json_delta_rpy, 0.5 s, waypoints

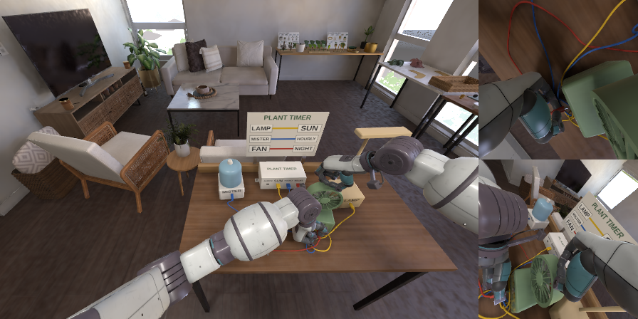R 605 -292 217, 8 -6 -100, 71 70 1, 0, tips 24 49 128, 29 66 130, 9 54 84. L 497 -284 36, 2 -83 -56, 10 -56 83, 0, tips 24 -44 132, 27 -68 135, 9 -56 78. Base. Camera 119 7 750, 75 5 -66, 7 -100 0

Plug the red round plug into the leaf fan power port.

{"right": {"position": {"x": -1.3, "y": -1.6, "z": -12.8}, "rotation": {"roll": -0.7, "pitch": 0.3, "yaw": 0.1}, "thumb": {"thumb_x": -0.1, "thumb_y": -5.0, "thumb_z": 4.1}, "index": {"index_x": -2.2, "index_y": 5.0, "index_z": 5.1}, "middle": {"middle_x": 0.0, "middle_y": 1.0, "middle_z": 0.6}}, "left": {"position": {"x": 2.9, "y": -1.6, "z": 1.4}, "thumb": {"thumb_x": 3.2, "thumb_y": -17.8, "thumb_z": -9.0}, "index": {"index_x": 4.0, "index_y": 17.6, "index_z": -11.0}, "middle": {"middle_x": 0.0, "middle_y": 0.0, "middle_z": -0.1}}, "base": {"forward": 0.0, "left": -0.2, "turn_left": 0.0}}
